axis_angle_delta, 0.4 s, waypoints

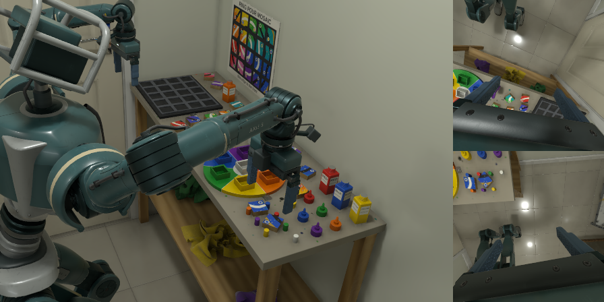R 361 -411 301, 0 0 -100, 0 -100 0, 110. L 390 342 273, 0 0 -100, 0 100 0, 110. Base. Camera -238 -1012 923, 52 67 -53, 81 -58 7

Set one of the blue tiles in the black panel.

right position: 0.0 0.0 0.0
left position: 0.0 0.0 0.0
base: 2.6 3.0 -9.5
